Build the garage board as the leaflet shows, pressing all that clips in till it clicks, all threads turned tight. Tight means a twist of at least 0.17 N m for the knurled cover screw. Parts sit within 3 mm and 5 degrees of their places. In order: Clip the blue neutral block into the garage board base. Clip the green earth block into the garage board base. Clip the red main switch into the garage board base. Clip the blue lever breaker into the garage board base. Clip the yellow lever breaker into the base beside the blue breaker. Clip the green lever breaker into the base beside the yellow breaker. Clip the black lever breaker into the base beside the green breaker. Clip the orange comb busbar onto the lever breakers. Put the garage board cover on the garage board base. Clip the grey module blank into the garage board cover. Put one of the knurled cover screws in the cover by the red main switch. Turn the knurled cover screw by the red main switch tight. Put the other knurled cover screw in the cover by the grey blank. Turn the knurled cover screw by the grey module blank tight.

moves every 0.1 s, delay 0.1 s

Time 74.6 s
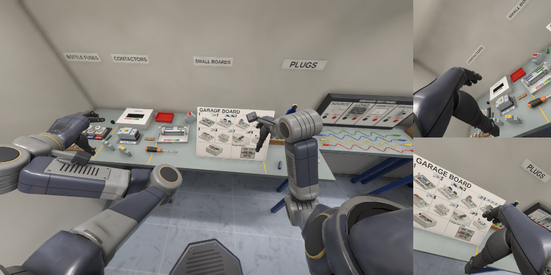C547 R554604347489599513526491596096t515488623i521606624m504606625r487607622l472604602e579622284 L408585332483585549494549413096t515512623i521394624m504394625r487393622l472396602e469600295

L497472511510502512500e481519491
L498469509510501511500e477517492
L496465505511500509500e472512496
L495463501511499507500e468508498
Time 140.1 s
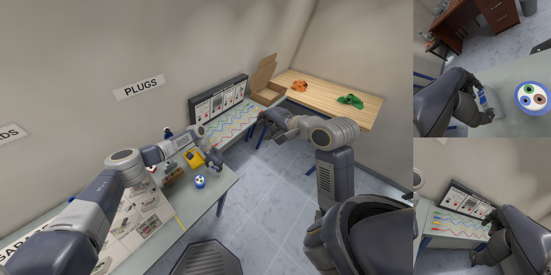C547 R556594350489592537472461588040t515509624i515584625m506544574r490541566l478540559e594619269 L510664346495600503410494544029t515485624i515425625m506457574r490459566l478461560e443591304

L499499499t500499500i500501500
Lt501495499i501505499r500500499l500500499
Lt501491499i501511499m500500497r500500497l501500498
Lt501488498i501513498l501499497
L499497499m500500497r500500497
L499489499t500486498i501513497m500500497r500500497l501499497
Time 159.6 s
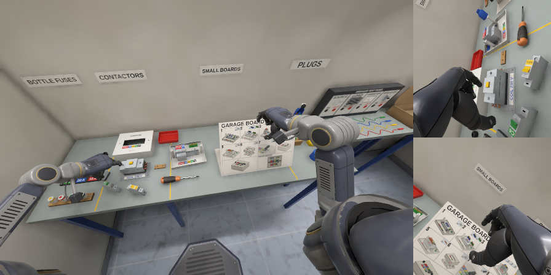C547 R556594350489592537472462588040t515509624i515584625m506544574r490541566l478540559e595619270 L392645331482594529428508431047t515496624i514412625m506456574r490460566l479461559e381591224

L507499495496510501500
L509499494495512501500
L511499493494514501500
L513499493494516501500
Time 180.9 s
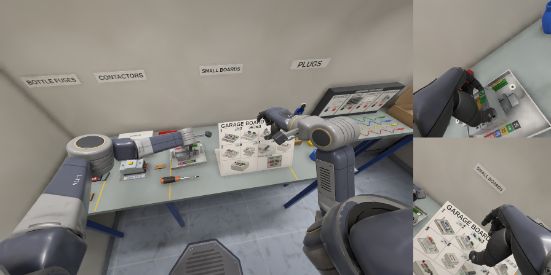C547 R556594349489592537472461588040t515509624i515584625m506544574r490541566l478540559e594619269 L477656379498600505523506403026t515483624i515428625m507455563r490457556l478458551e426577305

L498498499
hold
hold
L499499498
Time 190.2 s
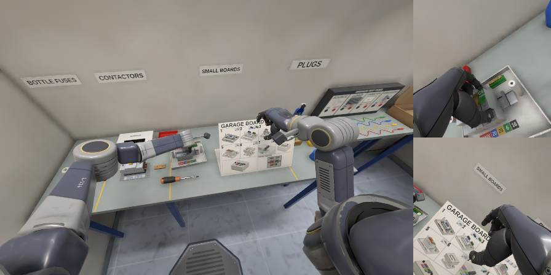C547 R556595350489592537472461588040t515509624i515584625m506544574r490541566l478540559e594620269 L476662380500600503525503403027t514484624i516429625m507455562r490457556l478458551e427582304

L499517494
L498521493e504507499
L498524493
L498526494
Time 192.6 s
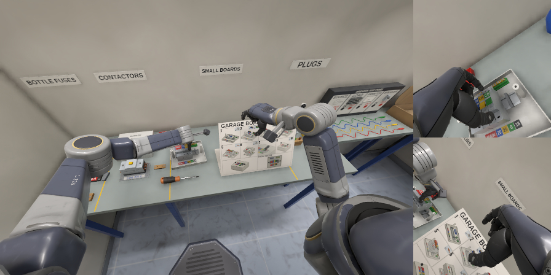C547 R544596356492594534442468575046t515505624i515589625m506544574r490541566l478540559e597613279 L475653379500600503525503403035t514488624i515422626m507455563r490457557l478459551e424576304

R482502508501488494500 L475462477504503501500m500500506r500500504l500501503e464477487
R486501506501491496500 L469466473505503501500m500499505r500500504l500500502e458476480
R491500503501494497500 L466470470505504501500r500500502e457481474
R495500500500497498500 L466473469505504501500l500500502e457482469
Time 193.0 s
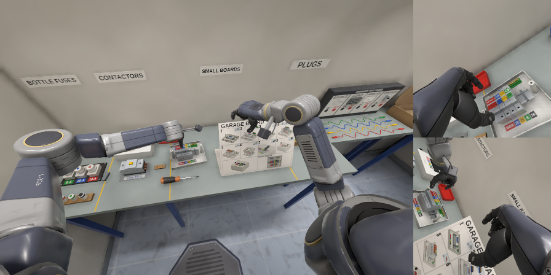C547 R537598360494594534427473562046t515505624i515589625m506544574r490541566l478540559e598609286 L466637371499600509522509403038t515489624i515417626m507457572r490459563l478461556e408566298

L466472470505504500500r500500502e461482466
R500499499 L467473469505504501500r500501502l500500502e463482462
L467472470506504501500e466480458
L466473470506504501500l501500501
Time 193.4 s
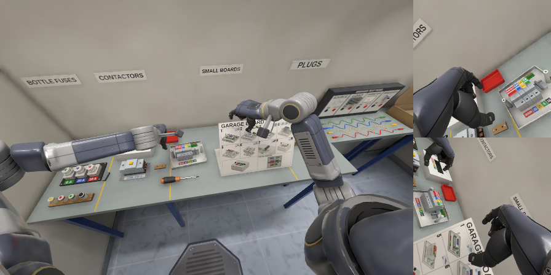C547 R536598361495594534424474560046t515505624i515589625m506544574r490541566l478540559e598608287 L451625358499598518515518403038t515489624i515417626m507456574r490459565l478461558e390559283

L466472470505504501500
L467472470505504501500
L467473470505504501500e483477441
L467472470506504501500e488475435
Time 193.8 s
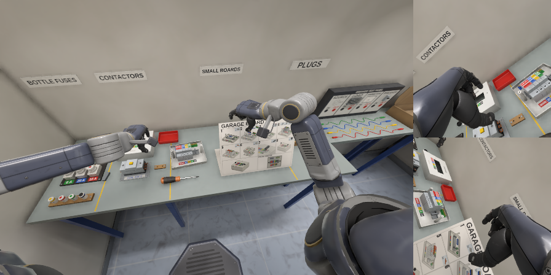C547 R536598361495594534424474560046t515505624i515589625m506544574r490541566l478540559e598608287 L436612346499596527509527404038t515489624i515417626m507456574r490460566l479461559e378551260

L467472470506504501500e494484432
L470475473505503500500e499492436
L474479476504503500500e504495444
L479483481503502501500e506497457
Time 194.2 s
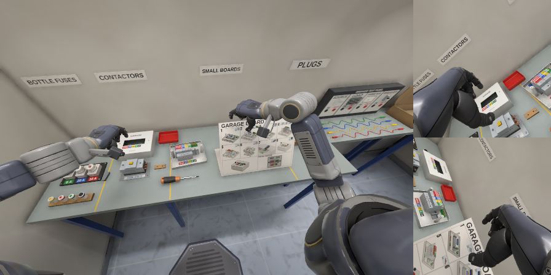C547 R536597361495594534425474560046t515505624i515589625m506544574r490541566l478540559e598607288 L422600334499594535503535406038t515489624i515417626m507456574r490460566l479461559e375543231

L484487486503501501500e506499468
L492493493502501500500e504500483
Le501500496
hold
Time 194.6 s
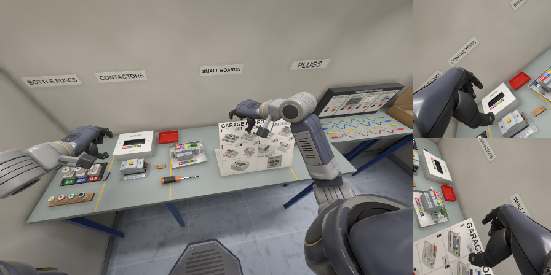C547 R536598361495594534424474560046t515505624i515589625m506544574r490541566l478540559e598608288 L415595328499592539500539408038t515489624i515417626m507456574r490460566l479461559e378542217

L501499499
hold
hold
hold
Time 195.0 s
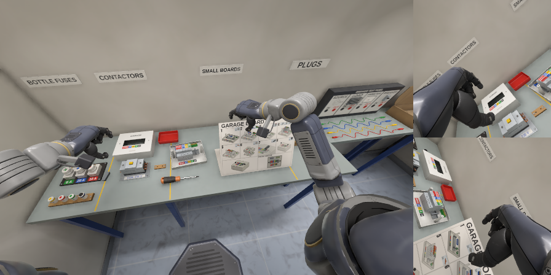C547 R536598361495594534424474560046t515505624i515589625m506544574r490541566l478540559e598608288 L415595328499592539500539408038t515489624i515417626m507456574r490460566l479461559e378542216

R500500498 L501499499
hold
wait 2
Le498507500
Le497514500
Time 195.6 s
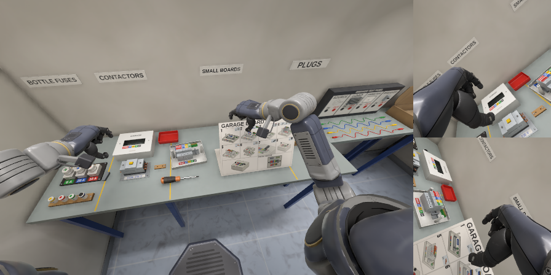C547 R536598361495594534425474560046t515505624i515589625m506544574r490541566l478540559e598608288 L416595328499592539501539408038t515489624i515417626m507456574r490460566l479461559e378542217

Le496521499
Le497518500
hold
hold
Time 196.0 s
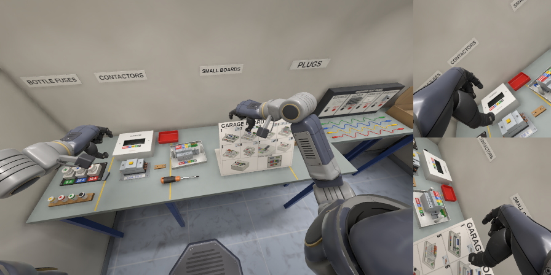C547 R536598361495594534425474560046t515505624i515589625m506544574r490541566l478540559e598608288 L416594328499592539500539408038t515489624i515417626m507456574r490460566l479461559e377549216

hold
hold
B500496501
B500490502
B499484504
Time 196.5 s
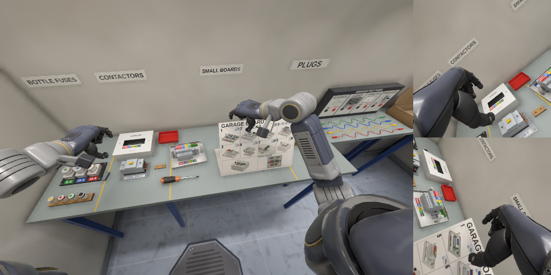C547 R536598361495594534424474560046t515505624i515589625m506544574r490541566l478540559e598608288 L416595328500592539501539408038t515489624i515417626m507456574r490460566l479461559e377549216

B499478505
B499472506
B499467508
B499462509
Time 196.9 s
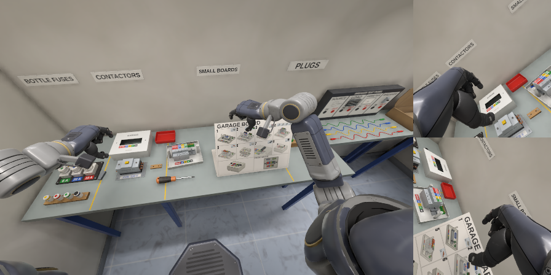C547 R536598361495594534424474560046t515505624i515589625m506544574r490541566l478540559e599608288 L416594328500592539501539408038t515489624i515417626m507456574r490460566l479461559e377549216

B498457510
B498452511
B498448512
B499444513
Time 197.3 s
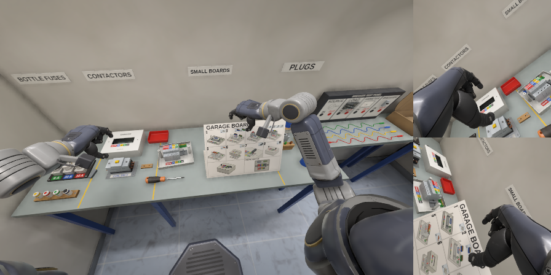C547 R536598361495594534424475560046t515505624i515589625m506544574r490541566l478540559e599608288 L416595328500592539501539408038t515489624i515417626m507456574r490460566l479461559e377549216

B499440514
B498437515
B498435516
B498433516
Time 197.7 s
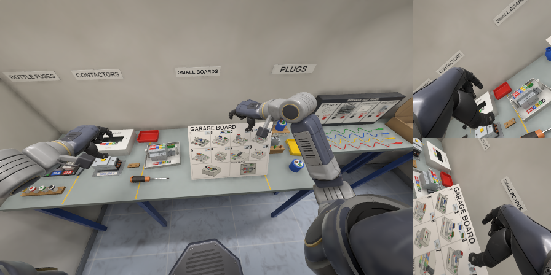C547 R536598361495594534424474560046t515505624i515589625m506544574r490541566l478540559e598608288 L416595328499592539501539408038t515489624i515417626m507456574r490460566l479461559e377549216

B498431516
B498430516
B498429517
B498429517
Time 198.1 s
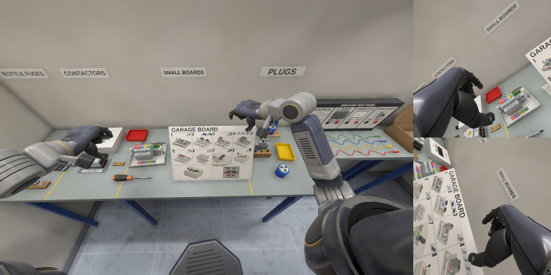C547 R536598361495594534424474560046t515505624i515589625m506544574r490541566l478540559e598608288 L416594328499592539501539408038t515489624i515417626m507456574r490460566l479461559e377549216

B498429516
B498430516
B498432516
B499434516
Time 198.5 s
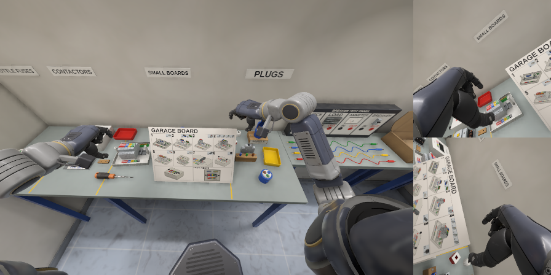C547 R536598361495594534425474560046t515505624i515589625m506544574r490541566l478540559e598608288 L416594328499592539501539408038t515489624i515417626m507456574r490460566l479461559e377549216

B499436515
B498439514
B498443513
B498446513
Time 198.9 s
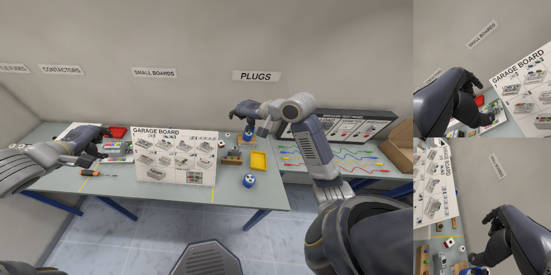C547 R536598361495594534425474560046t515505624i515589625m506544574r490541566l478540559e597608288 L415594328499592539501539408038t515489624i515417626m507456574r490460566l479461559e376549216

B498450512
B499455511
B499460509
B499464508
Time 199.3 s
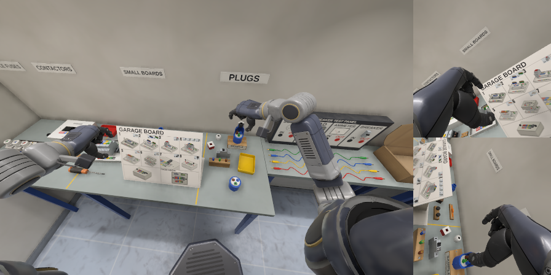C547 R535598361495594534425474560046t515505624i515589625m506544574r490541566l478540559e597608288 L415594328499592539500539408038t515489624i515417626m507456574r490460566l479461559e376549216

B499470507
B499476506
B499482504
B499487503
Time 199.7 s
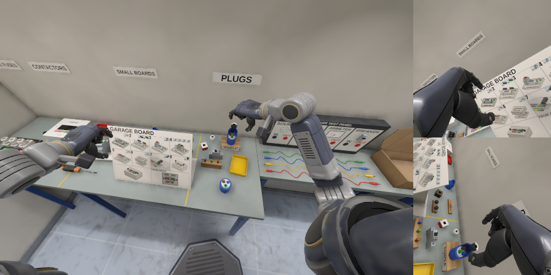C547 R535598361495594534425474560046t515505624i515589625m506544574r490541566l478540559e597608288 L415594328499592539500539408038t515489624i515417626m507456574r490460566l479461559e376549216

B500493502
hold
hold
hold
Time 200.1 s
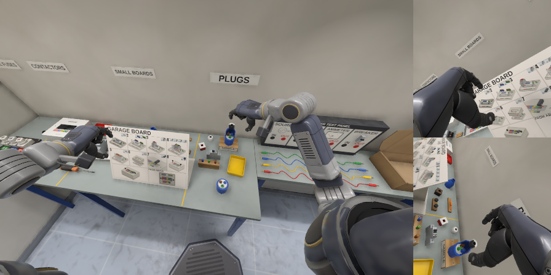C547 R535598361495594534425474560046t515505624i515589625m506544574r490541566l478540559e597608288 L415594328499592539500539408038t515489624i515417626m507456574r490460566l479461559e376549216

hold
hold
hold
hold
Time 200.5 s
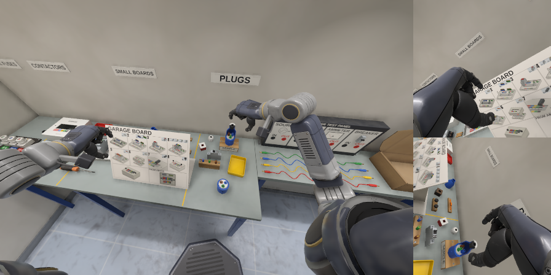C547 R536598361495594534424474560046t515505624i515589625m506544574r490541566l478540559e598608288 L416594328499592539501539408038t515489624i515417626m507456574r490460566l479461559e377549216

hold
hold
R496507501500497499500
R492517503500494499500
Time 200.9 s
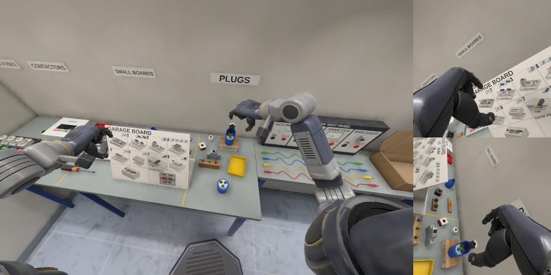C547 R536598361495594534425474560046t515505624i515589625m506544574r490541566l478540559e598608288 L416594328499592539501539408038t515489624i515417626m507456574r490460566l479461559e377549216

R488528505501491498500
R484535507501488497500
R481540509499485497500
R480542510497484497500
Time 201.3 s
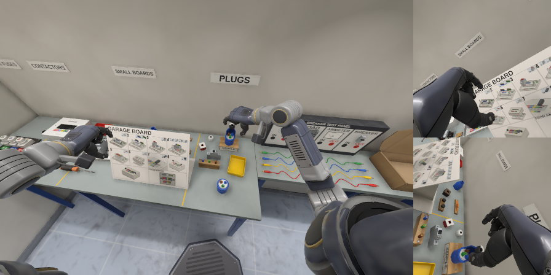C547 R530609363494594534416477550046t515505624i515589625m506544574r490541566l478540559e594612286 L416594328499592539501539408038t515489624i515417626m507456574r490460566l479461559e377549216

R480540510495485497500
R482538509492485497500e492492519
R484534509490486497500e491488523
R485532509490487497500e487488525
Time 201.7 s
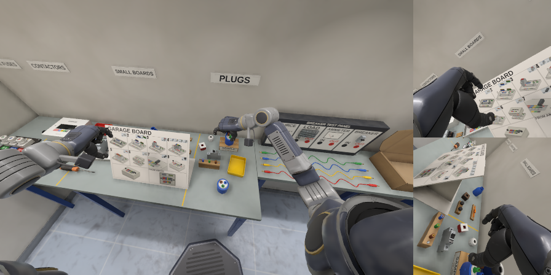C547 R521627368492597524406485530046t515505624i515589625m506544574r490541566l478540559e590611292 L416594328499592539501539408038t515489624i515417626m507456574r490460566l479461559e377549216

R485534508489488498500e482489526
R486537507489489498500e478489525
R489538505492491498500
R494537503495494498500
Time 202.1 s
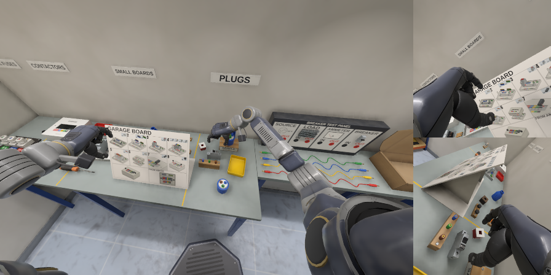C547 R515643371493600506401492513046t515505624i515589625m506544574r490541566l478540559e582606302 L416594328499592539501539408038t515489624i515417626m507456574r490460566l479461559e377549216

R498530501
R500520499
R501510499
R501503499500500500500
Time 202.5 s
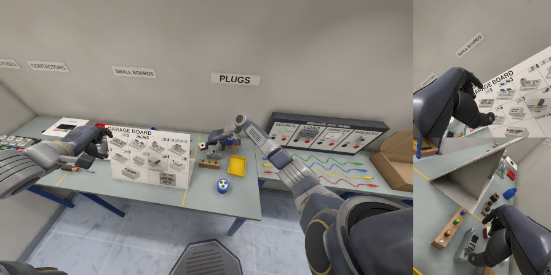C547 R513656372494600500401494508046t515505624i515589625m506544574r490541566l478540559e577607304 L416595328499592539501539408038t515489624i515417626m507456574r490460566l479461559e377549215

hold
hold
hold
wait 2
R501498500
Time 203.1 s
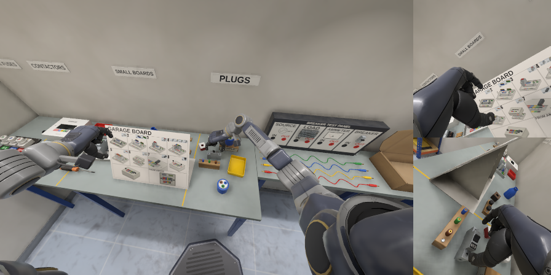C547 R513657372494600500401494508046t515505624i515589625m506544574r490541566l478540559e576607304 L416595328499592539501539408038t515489624i515417626m507456574r490460566l479461559e377549216

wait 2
R501500499
hold
R501504499t500506500i500495500
R501512501
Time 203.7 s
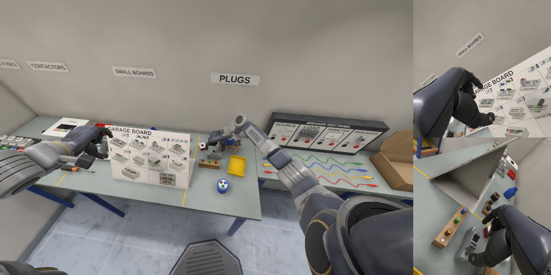C547 R513657372494600500401494508046t515505624i515589625m506544574r490541566l478540559e576607305 L416595328499592539501539408038t515489624i515417626m507456574r490460566l479461559e377549216

R501516501500501501500t500506500i500495500
R501515500t500505500i500495500
R501511499i500495500
Rt500504500i500495500
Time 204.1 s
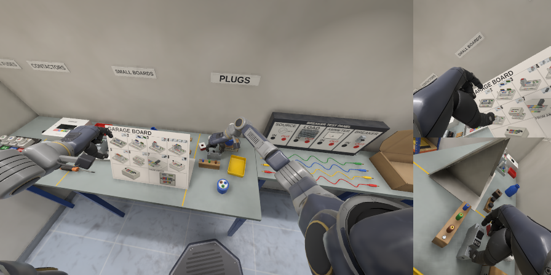C547 R513664373494600500401494509035t515513624i515582625m506544574r490541566l478540559e574609304 L416595328499592539501539408038t515489624i515417626m507456574r490460566l479461559e377549216

Rt500503500i500495500
Rt500503500i500495500
Rt500503500i500495500
Rt500504500i500499500
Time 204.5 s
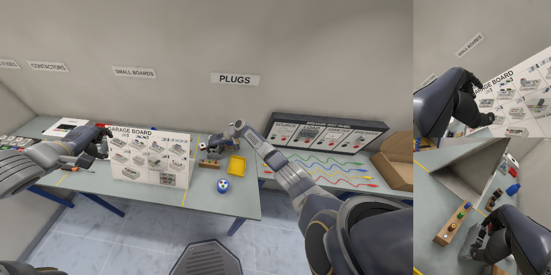C547 R513664373494600500401494509029t515516624i515577625m506544574r490541566l478540559e574609304 L416595328499592539501539408038t515489624i515417626m507456574r490460566l479461559e377549216

Ri500501500
Rt500502500i500496500
Rt500506499i501490498m500500498r500500499l501500499
Rt501510498i502485497m500500497r500500497l501500497
Rt501512498m500500497
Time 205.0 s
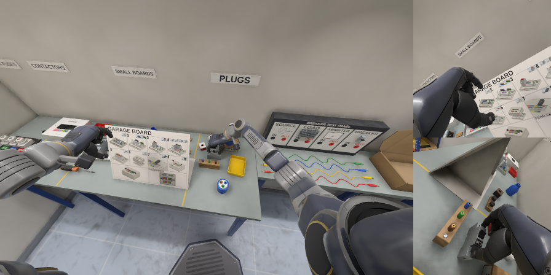C547 R513664373494600500401494509026t515518624i515574625m506543573r490541565l479540559e574609304 L416595328499592539501539408038t515489624i515417626m507456574r490460566l479461559e377549216

R500494499t501514498m500500497r500500497
R500484499t501513498m500500497r500500497l500500498
R501471499m500500497l500500498e509491505
R501459499m500500497r500500497l500501498
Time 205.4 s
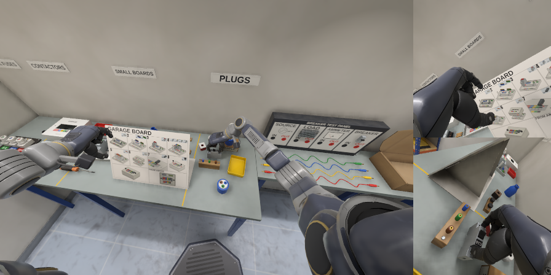C547 R513658373494600501401494509025t515518624i515573625m506544569r490540561l479540555e576607305 L416595328499592539501539408038t515489624i515417626m507456574r490460566l479461559e377549215

R501451498500499500500
R501447497501498500500m500500497r500501497l500501498
R501445494502496500500
R500446490504492500500m500500497l500501498e509481509
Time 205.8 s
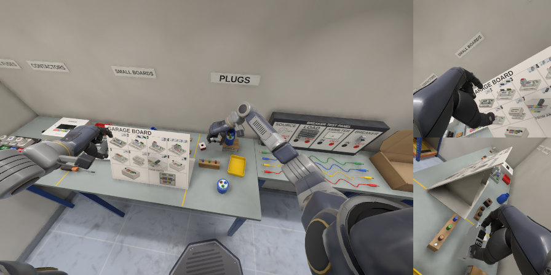C547 R513639372494600502400494507025t515518624i515573625m506544566r490541558l478541553e579603307 L416594328499592539501539408038t515489624i515417626m507456574r490460566l479461559e377549216

R499449486507488499500m500501498r499501498l500501498e510481508
R499453482508486499500e508483506
R499455480509485499500e506485505
R500457480509484499500e506484506
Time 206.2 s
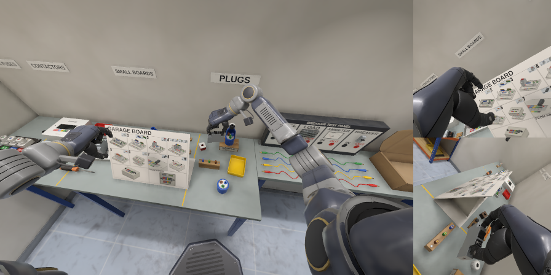C547 R513617366494599511401495488026t515518624i515573625m506545563r490542556l478542551e584596310 L416595328499592539501539408038t515489624i515417626m507456574r490460566l479461559e377549216

R500459480509483499500e505483507
R500458481509484499500
R500459481509485499500
R499462482508485500500
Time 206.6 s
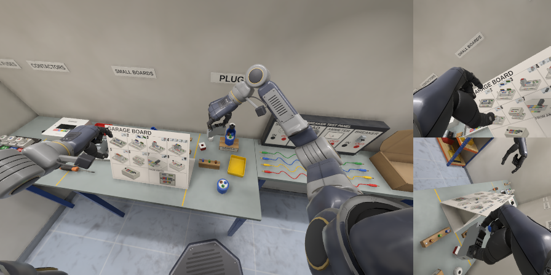C547 R512598359491597524407501464026t515518624i515573625m506545563r490542556l478542551e586588312 L416594328499592539501539408038t515489624i515417626m507456574r490460566l479461559e377549216

R499469485507488500500
R500477489505491500500
R501486493503495500500
R501494497501498500500
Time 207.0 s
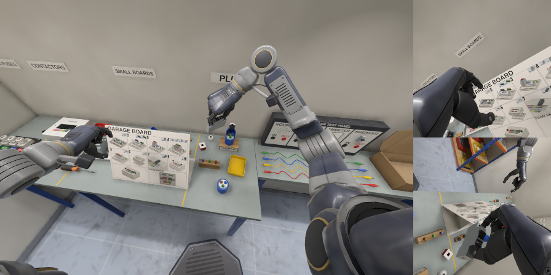C547 R512586353487594532414505449026t515518624i515573625m506545563r490542556l478542551e586582315 L416594328499592539501539408038t515489624i515417626m507456574r490460566l479461559e377549216

hold
hold
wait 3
R501500498
hold
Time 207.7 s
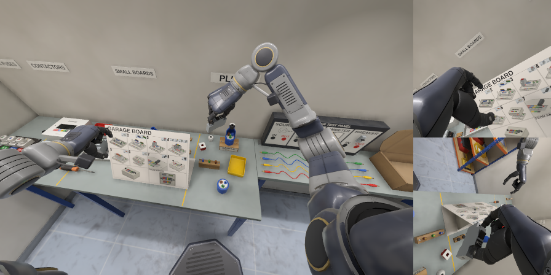C547 R512586353487594532414505449026t515518624i515573625m506545563r490542556l478542551e586581315 L416594328499592539501539408038t515489624i515417626m507456574r490460566l479461559e377549216

hold
hold
Re507490499
Re516479497
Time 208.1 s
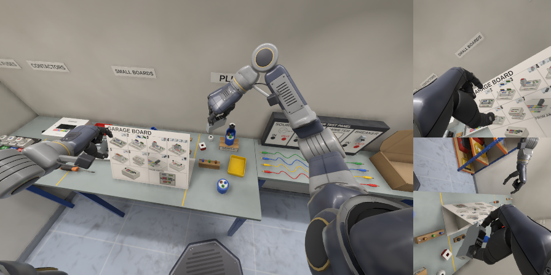C547 R512586353487594532414505449026t515518624i515573625m506545563r490542556l478542551e586581315 L416594328499592539501539408038t515489624i515417626m507456574r490460566l479461559e377549216

Re519472496
R501499499e519468495
Re517468494
Re512468495
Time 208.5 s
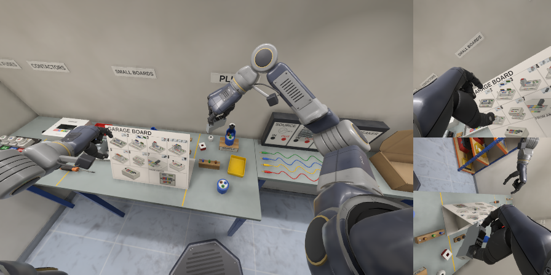C547 R512586353487594532414505449026t515518624i515573625m506545563r490542556l478542551e594570313 L416595328499592539501539408038t515489624i515417626m507456574r490460566l479461559e377549216

Rt502513498i501488498r500501500e510468494 Le499500501
hold
Re501492499
hold
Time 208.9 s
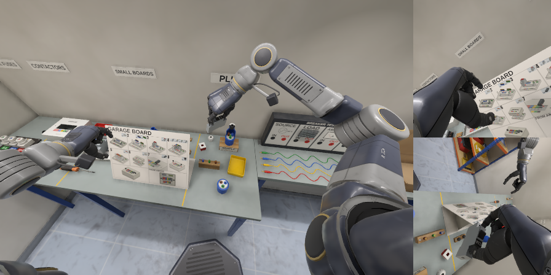C547 R512586353487594532414505449026t516518624i515573625m506545563r490542556l478542551e598559311 L416595328499592539501539408038t515489624i515417626m507456574r490460566l479461559e377550216

hold
hold
B501501500
B505505502
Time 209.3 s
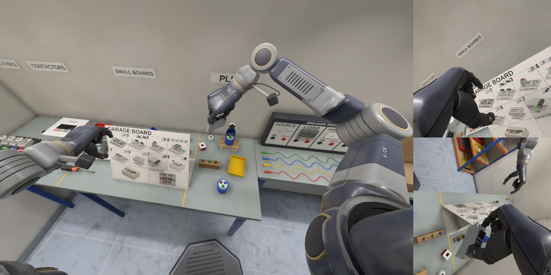C547 R512586353487594532414505449026t516518624i515573625m506545563r490543556l478542551e598558311 L416595328499592539501539408038t515489624i515417626m507456574r490460566l479461559e377549216

B510511505
B515517507
R496500501500500499500 B519523509
B524528511
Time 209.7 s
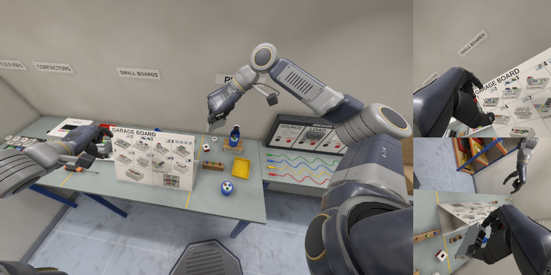C547 R511586354486594532414505449026t516518624i515573625m506545563r490543556l478542551e599558310 L415594329499592539500539408038t515489624i515417626m507456574r490460566l479461559e377550216

B528533513
B532538515
Rt499513498 B535542517
B538545518
